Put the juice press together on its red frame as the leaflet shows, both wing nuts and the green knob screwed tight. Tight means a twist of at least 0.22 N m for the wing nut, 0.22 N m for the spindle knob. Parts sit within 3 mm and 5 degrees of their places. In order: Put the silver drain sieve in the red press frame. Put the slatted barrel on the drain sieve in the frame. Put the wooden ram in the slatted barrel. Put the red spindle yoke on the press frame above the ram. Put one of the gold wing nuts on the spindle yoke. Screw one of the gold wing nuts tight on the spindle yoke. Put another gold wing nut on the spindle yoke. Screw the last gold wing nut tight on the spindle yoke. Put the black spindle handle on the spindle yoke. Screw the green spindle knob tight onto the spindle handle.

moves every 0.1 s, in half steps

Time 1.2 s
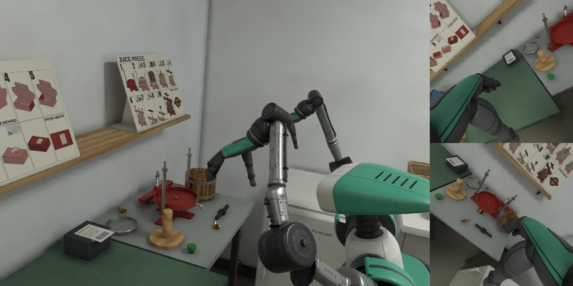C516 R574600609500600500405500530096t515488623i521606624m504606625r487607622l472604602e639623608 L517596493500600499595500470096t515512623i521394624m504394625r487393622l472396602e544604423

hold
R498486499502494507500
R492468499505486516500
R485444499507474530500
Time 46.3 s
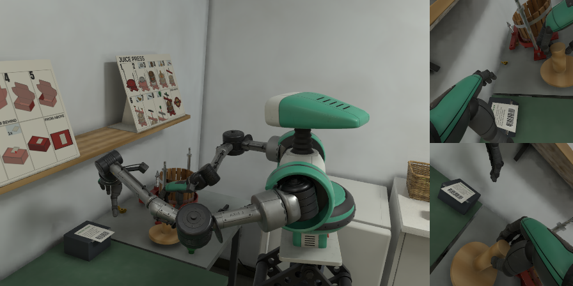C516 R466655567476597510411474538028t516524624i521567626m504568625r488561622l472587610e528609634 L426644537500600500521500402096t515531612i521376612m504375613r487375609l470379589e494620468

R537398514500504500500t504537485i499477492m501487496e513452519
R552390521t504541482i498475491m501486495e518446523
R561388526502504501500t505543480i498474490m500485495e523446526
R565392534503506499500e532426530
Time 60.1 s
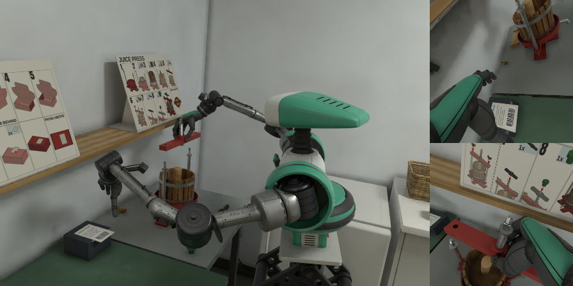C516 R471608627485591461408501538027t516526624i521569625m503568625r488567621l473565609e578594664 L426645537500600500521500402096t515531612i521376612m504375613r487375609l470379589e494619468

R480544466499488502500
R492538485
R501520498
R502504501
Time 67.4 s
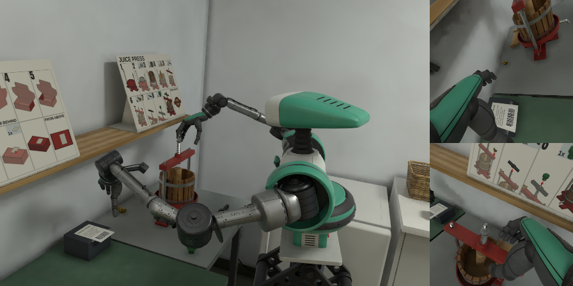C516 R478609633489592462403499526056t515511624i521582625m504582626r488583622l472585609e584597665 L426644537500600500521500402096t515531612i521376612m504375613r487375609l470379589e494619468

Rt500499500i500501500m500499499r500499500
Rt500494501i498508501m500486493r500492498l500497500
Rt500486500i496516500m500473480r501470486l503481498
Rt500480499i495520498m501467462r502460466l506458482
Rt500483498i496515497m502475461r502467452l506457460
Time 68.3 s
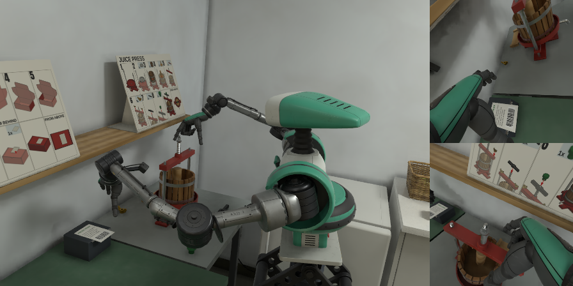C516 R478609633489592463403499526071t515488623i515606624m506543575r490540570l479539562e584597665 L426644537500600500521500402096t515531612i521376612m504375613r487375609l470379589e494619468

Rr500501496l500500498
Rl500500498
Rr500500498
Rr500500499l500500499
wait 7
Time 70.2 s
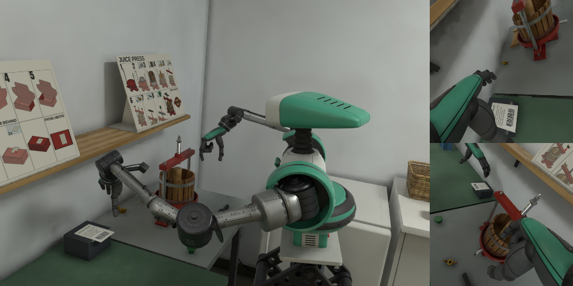C516 R505626621504598480403499475042t515506624i515583625m506544575r490540566l479539560e602602664 L426644537500600501521500402096t515531612i521376612m504375613r487375609l470379589e494619468

R533584437516442503500t500502500i500499500m500500499r499500500l501500500
R527588437515444505500t500504500
R524592439513446506500t500501500m500500501r500500501
R522596438510448508500t500501500
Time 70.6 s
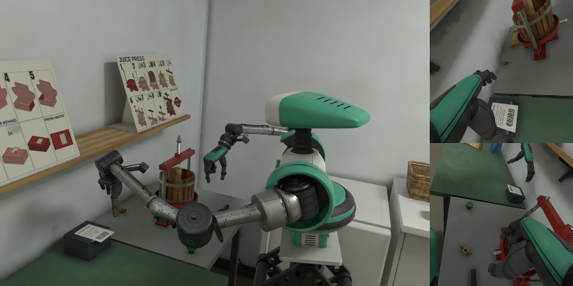C516 R510644609506600493421501439036t515512625i515581625m506543574r490540566l479539560e601603665 L426644537500600500521500402096t515531612i521376612m504375613r487375609l470379589e494619468

R522598440508450509500
R521600442508452509500
R519604449506458508500
R516604459504466508500
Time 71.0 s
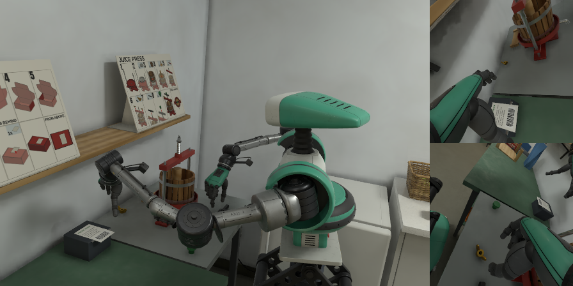C516 R514666598502600499444501417035t515512625i515581625m506544574r490540566l479539560e594605666 L426644537500600500521500402096t515531612i521376612m504375613r487375609l470379589e494619468

R510586476503480505500
R505562491501492503500e479504501
R503532499
hold
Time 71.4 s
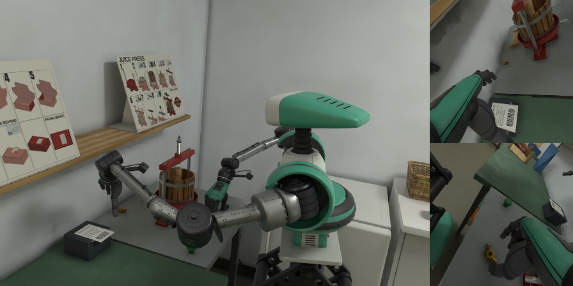C516 R515677596501600500449501414035t515512625i515581625m506544574r490540566l479539560e590607666 L426644537500600500521500402096t515531612i521376612m504375613r487375609l470379589e494619468

R502500501
hold
hold
hold
R499522502500498500500t500505500i500495500
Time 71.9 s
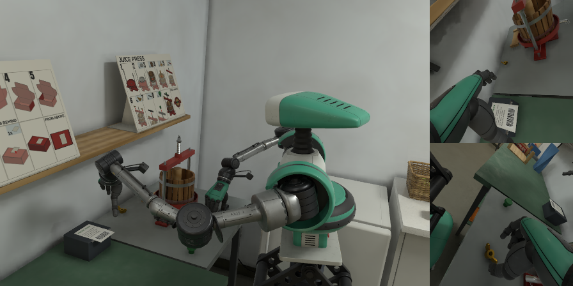C516 R515677596500600500449501414035t515512625i515581625m506544574r490540566l479539560e590607666 L426644537500600500521500402096t515531612i521376612m504375613r487375609l470379589e494619468

R499546504499498502500
R499556504i500495500
R499548502t500504500i500495500
R500528500t500504500
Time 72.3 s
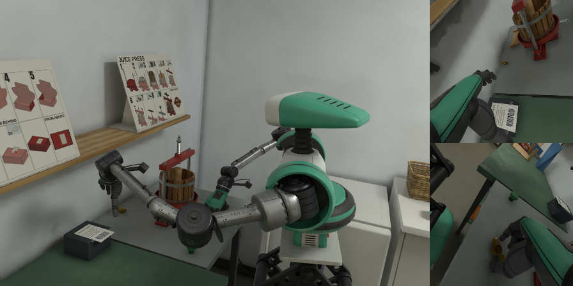C516 R514688597500600500450500413026t515518625i515575625m506544574r490540566l479539560e587609666 L426644537500600500521500402096t515531612i521376612m504375613r487375609l470379589e494619468

Rt500504500i500496500
Rt500504500i500496500
Rt500504500i500496500
R500500500t499505500i499496500
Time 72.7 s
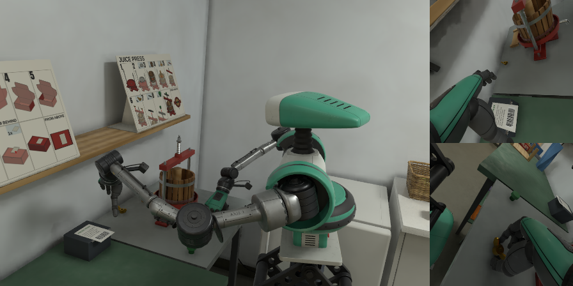C516 R514688597500600500450500413020t516522625i516570625m506544574r490540566l479539560e587609666 L426644537500600500521500402096t515531612i521376612m504375613r487375609l470379589e494619468

Rt499505500i499496500
Rt500505500i500496500
Rt500505500i500496500
Rt500505500i500495500
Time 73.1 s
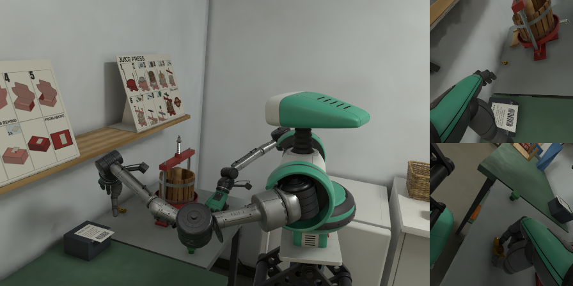C516 R514688597500600500450500413011t515528625i515566625m506544574r490540566l479539560e587609666 L426644537500600500521500402096t515531612i521376612m504375613r487375609l470379589e494619468

Rt500505500
Rt500505500i500495500
Rt500503500i500499500
Rt500504499i501496499m500500499r500500499l500500499
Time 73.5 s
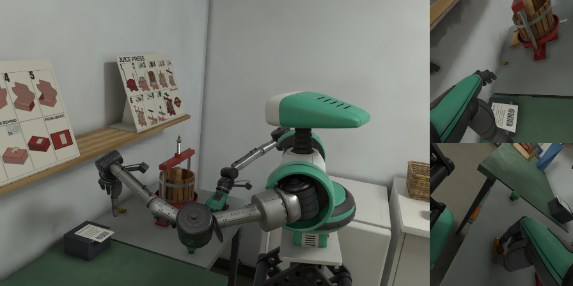C516 R514688597500600500450500413007t515531625i515564626m506544574r490540566l479539560e587609666 L426644537500600500521500402096t515531612i521376612m504375613r487375609l470379589e494619468

Rt500508497i501492497m500500497r500500497l500500498
Rt501512496i502488496l500500497
Rm500500497r500500497
R500496500m500500497r500500497l501501497
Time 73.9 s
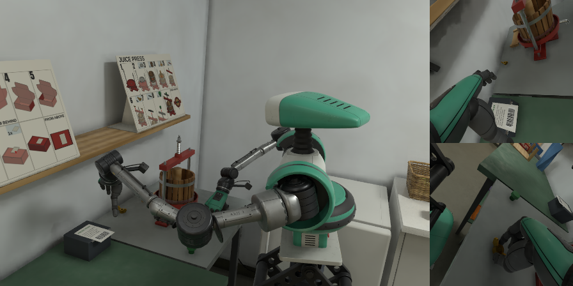C516 R514688597500600500450500413006t515532624i516562625m506544571r490540563l479539557e587609666 L426644537500600500521500402096t515531612i521376612m504375613r487375609l470379589e494619468

R500480500m500500497r500500497
R499460502m500500497r500500497l501501498
R498438506m500500497r500500497l500500498
R496422511
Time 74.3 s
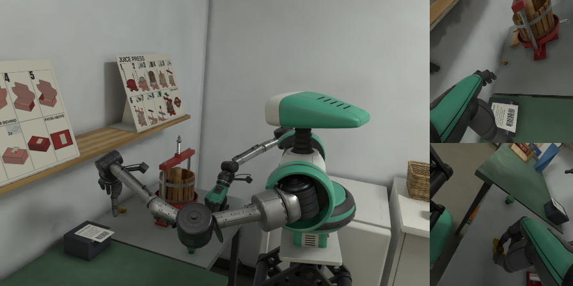C516 R514679598499600500450500414006t515532624i516562625m507544567r490540559l479540554e589608666 L426644537500600500521500402096t515531612i521376612m504375613r487375609l470379589e494619468

R491404527t502511497m500500497r500501497l500500498
R484394543
R478390554501502498500m500500497l500501498
R474390559
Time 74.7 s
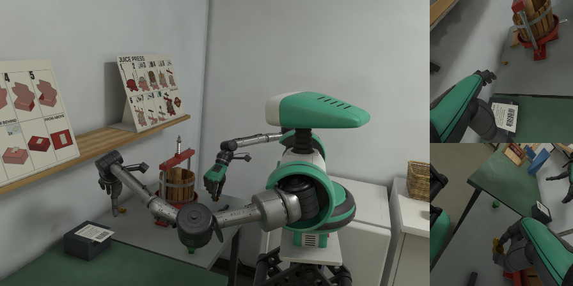C516 R511658606500600500449500414006t515532624i516562625m507544564r491541557l479540552e595605665 L426644537500600501521500402096t515531612i521376612m504375613r487375609l470379589e494619468

R471390562501502498500m500501498r499501499l500501499
R467392563500502500500
R462396563500502500500
R457398566i501490497r500502499l500501500
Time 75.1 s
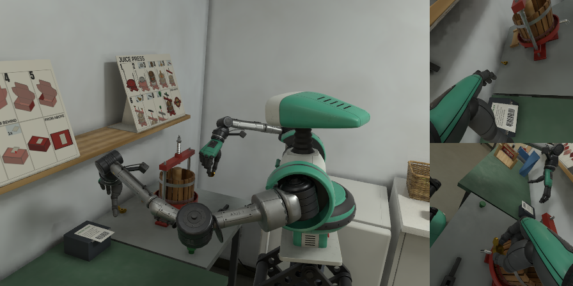C516 R504636619499600500448500415006t515532624i516562625m507545563r490542556l478541551e594602666 L426644537500600500521500402096t515531612i521376612m504375613r487375609l470379589e494619468

R452404569501502498500
R447408571e446474499 Le500500500
R442418576
R436426580502502501500
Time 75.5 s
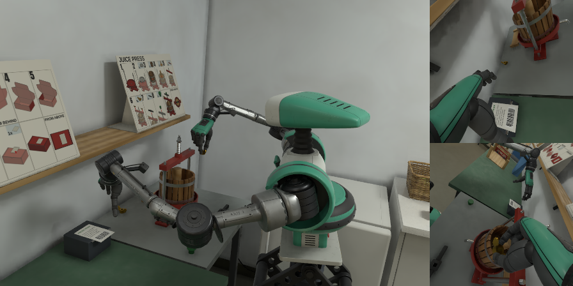C516 R494618634500600499447499415006t515532624i515562625m507545563r490543556l478542551e583598665 L426644537500600500521500402096t515531612i521376612m504375613r487375609l470379589e494619468

R434446579
R436460574
R447484560500502500500
R460506544
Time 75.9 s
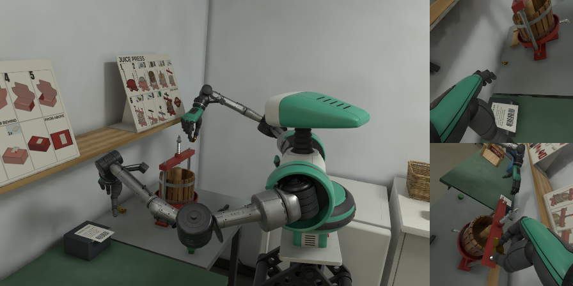C516 R482611648500600499446499416006t515532624i515562625m507545563r490543556l478542551e569593663 L426644537500600500521500402096t515531612i521376612m504375613r487375609l470379589e494619468

R479528527
R492534512
R499524504
R500508500502500501500
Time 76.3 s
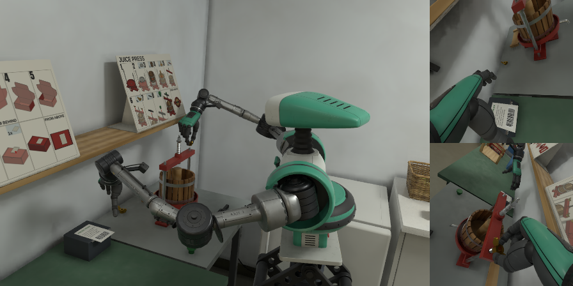C516 R480616650500600499446499416006t515532624i515562625m507545563r490543556l478542551e568595662 L426644537500600500521500402096t515531612i521376612m504375613r487375609l470379589e494619468

hold
hold
R502508494503500503500
R505516491
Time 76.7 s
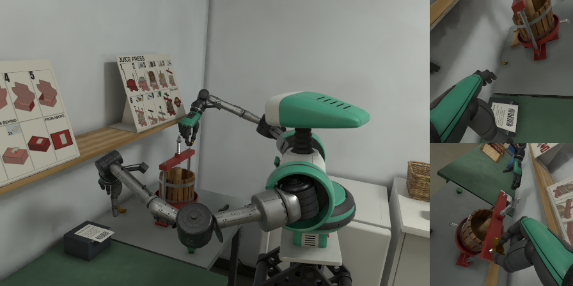C516 R480617650499600501446500416006t515532624i515562625m507545563r490543556l478542551e568595662 L426644537500600500521500402096t515531612i521376612m504375613r487375609l470379589e494619468

R504520493503500503500
R501518498502506501500
R500510500500530500500
R500504500500556500500e547500511
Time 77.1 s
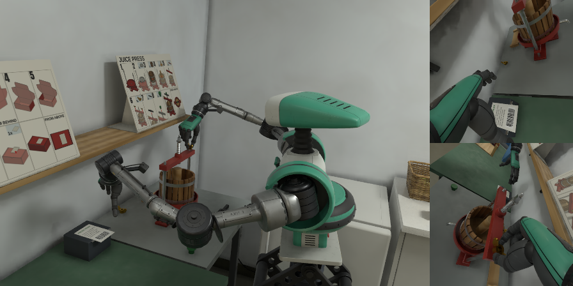C516 R480620649499600502436501424006t514532624i515562625m507545563r490543556l478542551e572597664 L426644537500600500521500402096t515531612i521376612m504375613r487375609l470379589e494619468

R501500498500570500500t503512497
R501500498499574502500
R500500500499574502500
R500500500499570502500
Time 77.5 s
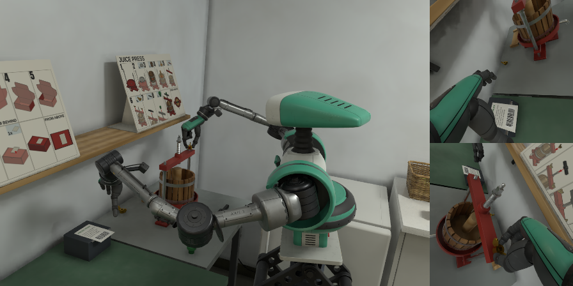C516 R480620649499600502406500465006t514532624i515562625m507545563r490543556l478542551e581597665 L426644537500600500521500402096t515531612i521376612m504375613r487375609l470379589e494619468

R500500500500544500500
R500500500500518500500
hold
Rt505512496
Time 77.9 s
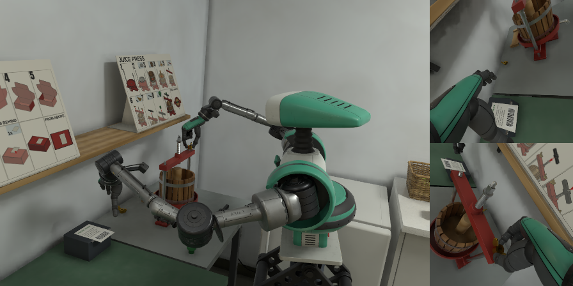C516 R480620649500600502402500479006t514532624i515562625m507545563r490543556l478542551e583597665 L426644537500600500521500402096t515531612i521376612m504375613r487375609l470379589e494619468

Rt504509497i501493498
Rt501503499i500498499
R501498498t499499500i500501500
R500496500t499499500i500501500
R500492500498500499500t500498500i500502500
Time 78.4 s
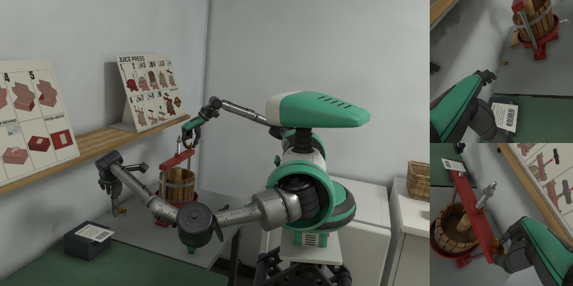C516 R480620649500600502402500478008t514531624i515564625m507545563r490543556l478542551e583597665 L426644537500600500521500402096t515531612i521376612m504375613r487375609l470379589e494619468

R498490499t500498500i500502500
R499488502496500499500t500493500i500506500m500500502r500499501l500499501
R508492520498504499500t501488500i500511500m500499506r500499502l500500503
R518496535498506499500t501486500i500514500m500498507r500498506l500499504
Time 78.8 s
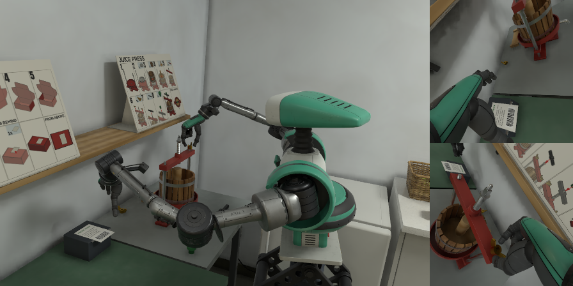C516 R480618651500600501402500479018t514524624i515569625m507545565r490542557l478541552e583597665 L426644536500600501521500402096t515531612i521376612m504375613r487375609l470379589e494619468

R534500536500508500500i500510500m500499507r500499504l501497504
R548500522500508500500m500500506r500499507l501498505
R553498498500508500500r500499505
R549498478500508500500
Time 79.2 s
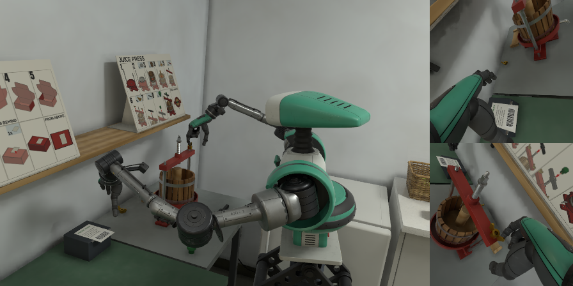C516 R489618655500600500401500485033t515515624i515582625m507543573r490541564l479539558e591599666 L426644537500600500521500402096t515531612i521376612m504375613r487375609l470379589e494619468

R535500459500508500500l500500502
R515500448500508500500i501495501r500500501
R490500448500506500500
R466500462501506498500
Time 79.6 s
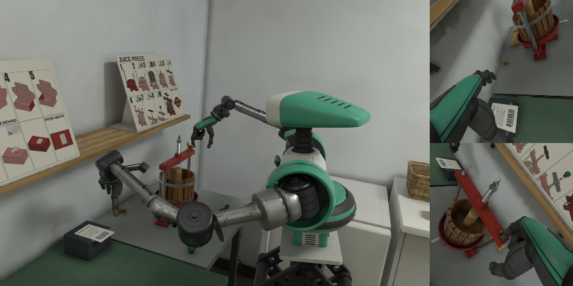C516 R492618647499600501400500491032t515514624i514578626m507544574r490540566l478539560e594599666 L426644537500600500521500402096t515531612i521376612m504375613r487375609l470379589e494619468

R452500484499506497500i501500500
R451502507498506499500i501502500
R465502531i501504500
R483502545502502501500
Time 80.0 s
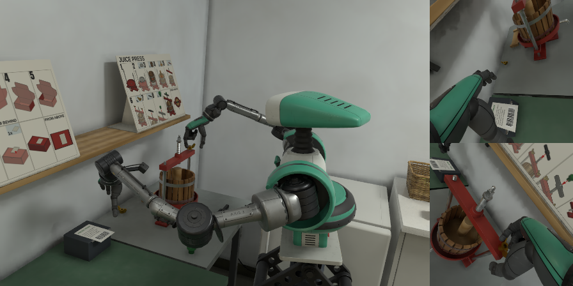C516 R484619647500600500400500495030t515514624i516576626m507544574r490540566l478539560e586598666 L426644536500600501521500402096t515531612i521376612m504375613r487375609l470379589e494619468

R508498547502502501500i500505500
R527498540
R541500522i499502499
R548502501
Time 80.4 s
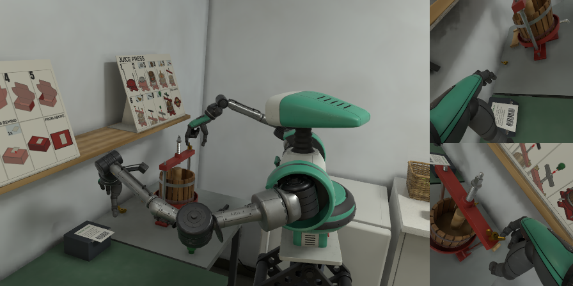C516 R487618655500600501400500496034t515514624i516584626m507544574r490540566l478539560e590599666 L426644536500600501521500402096t515531612i521376612m504375613r487375609l470379589e494619468

R543500478i498497499
R530500461i499494500
R505498451i500492500
R485500451i501493501
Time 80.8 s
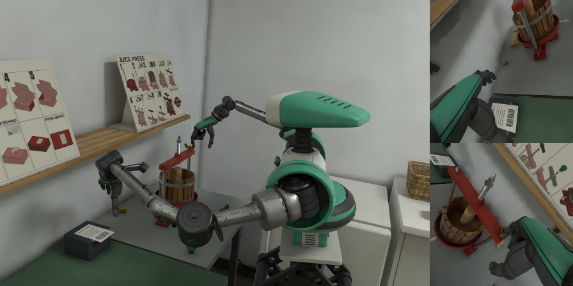C516 R493619649500600501400500496034t515514624i513582625m507544574r490540566l478539560e595600665 L426644537500600500521500402096t515531612i521376612m504375613r487375609l470379589e494619468

R463500465i502494501
R452502484
R453502510i502501500e463486498 Le498500499
R465502531i501504500
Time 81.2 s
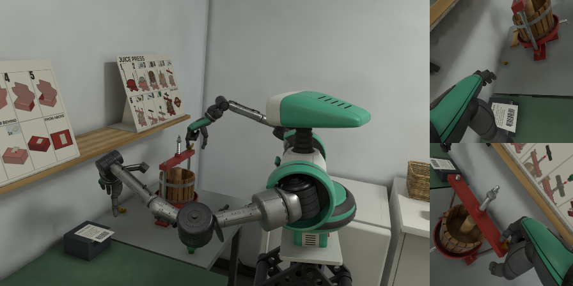C516 R485619645500600501400500496029t515514624i515573625m507544574r490540566l478539560e587598666 L426644536500600501521500402096t515531612i521376612m504375613r487375609l470379589e494619468

R485498546i500505500
R507500549i500506500
R529500541
R543500523i499503500
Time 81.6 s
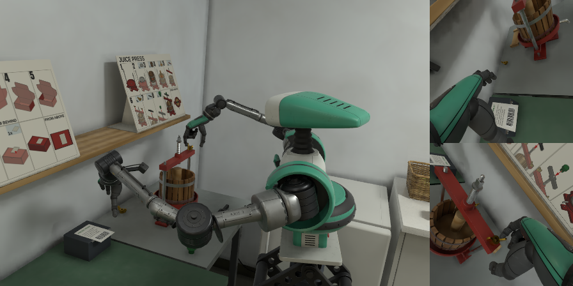C516 R485619654500600501400500495033t515514624i516581625m507544574r490540566l478539560e589598666 L426644536500600501521500402096t515531612i521376612m504375613r487375609l470379589e494619468

R549500499
R545500479i498497500
R528500461i499494500
R505498451i500492500
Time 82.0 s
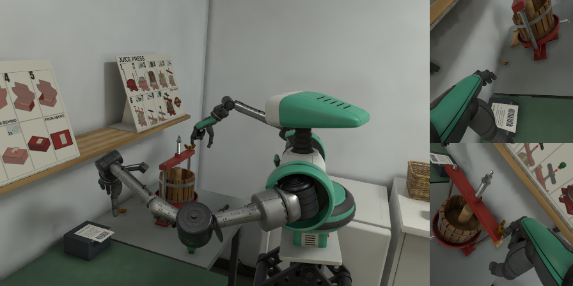C516 R493619651500600501400500496035t515514624i513584625m507544574r490540566l478539560e596600665 L426644537500600500521500402096t515531612i521376612m504375613r487375609l470379589e494619468

R480498453i502493500
R463500465i502495500
R454502487i502498500
R453502510
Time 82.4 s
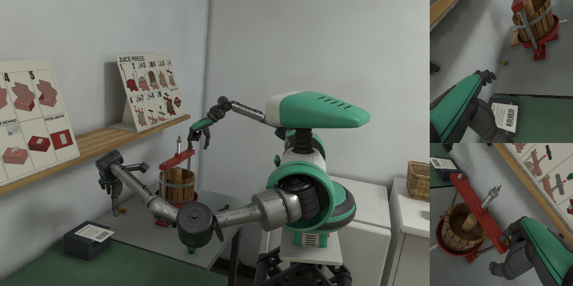C516 R488619645500600501400500496030t515514624i515574625m507544574r490540566l478539560e589598666 L426644537500600500521500402096t515531612i521376612m504375613r487375609l470379589e494619468

R466502533i501503501
R485502546i500505501
R510500547i500505500
R529500541i499505500
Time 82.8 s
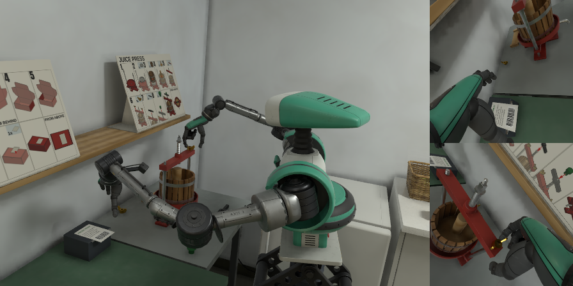C516 R484619652500600500400500495032t515514624i516578626m507544574r490540566l478539560e587598666 L426644536500600501521500402096t515531612i521376612m504375613r487375609l470379589e494619468

R544498521
R549498499
R542498476i499497500
R528500461i499494500
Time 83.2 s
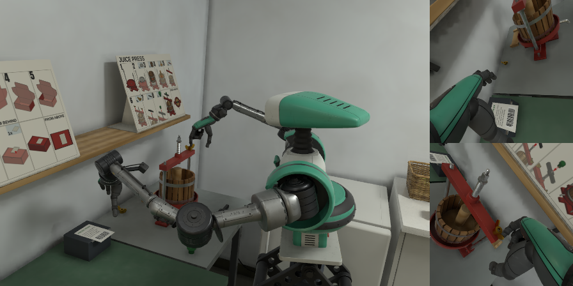C516 R492619653500600501400500496035t515514624i514585626m507544574r490540566l478539560e595600665 L426644537500600500521500402096t515531612i521376612m504375613r487375609l470379589e494619468

R504500451i500493500
R486500453i501494500
R483500467i502496499
hold
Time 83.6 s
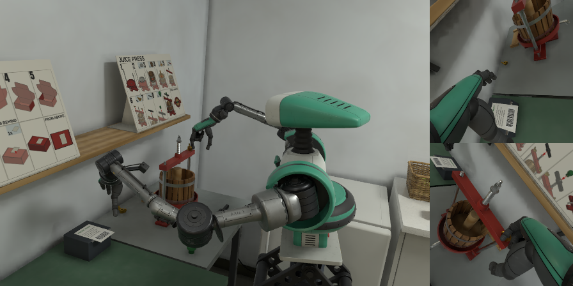C516 R491619645500600501400500496031t515514624i514576625m507544574r490540566l478539560e593600666 L426644537500600500521500402096t515531612i521376612m504375613r487375609l470379589e494619468

R497500497
Ri501503501
R496500501
R479500499i501504501
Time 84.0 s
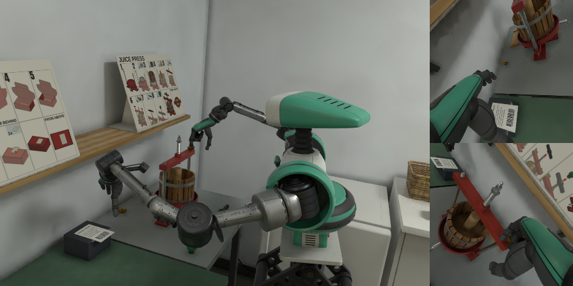C516 R491619645500600501400500496030t515514624i516576625m507544574r490540566l478539560e592599666 L426644537500600500521500402096t515531612i521376612m504375613r487375609l470379589e494619468

R460500501i500504500
R456500517i500505500
R466502533i499505500e479490499 Le500502500
R489502545i499505500
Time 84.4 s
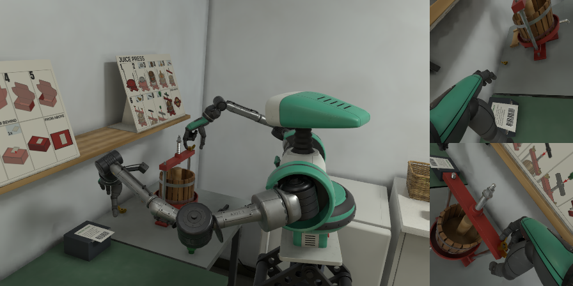C516 R484620648501600501400501496032t515514624i516578625m507544574r490540566l478539560e586598666 L426644536500600501521500402096t515531612i521376612m504375613r487375609l470379589e494619468

R510498547i499504500
R527498538
R534500524
R535500507i498498500
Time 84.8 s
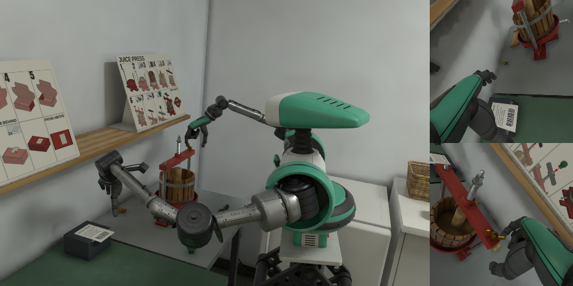C516 R487620655500600501400500495035t515514624i516585625m507544574r490540566l478539560e590599666 L426644536500600501521500402096t515531612i521376612m504375613r487375609l470379589e494619468

R533500496i498495500
R529498488i499492500
R526500485i501488500
R519500487i502484501
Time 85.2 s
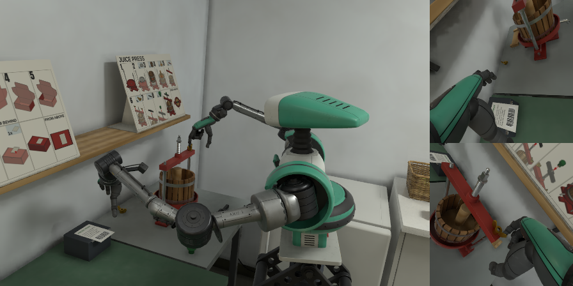C516 R492620654500600501400500496039t515514624i512593624m507544574r490540566l478539560e595600665 L425645537500600500521500402096t515531612i521376612m504375613r487375609l470379589e494619468

Ri504479501
Ri504476500
Ri505473500
Ri505470499
